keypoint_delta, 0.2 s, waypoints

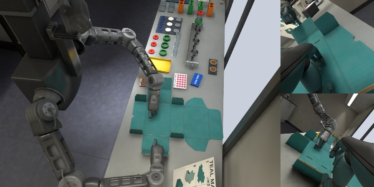R 53 1102 422, 6 87 49, 10 -50 86, 28, tips 16 18 106, 16 78 108, 6 44 74, -10 40 66. L 43 1178 701, 0 100 0, 11 0 99, 31, tips 16 -16 107, 16 -78 108, 6 -44 74, -10 -40 66. Base. Camera 1178, -2 81 58, 100 2 0

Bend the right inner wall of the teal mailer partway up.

R500494510502484535500479521t500501500i500500500m500500500r500500500 L498511501499501504498501496t498500501i499498502m500500500r501500500 B500500500
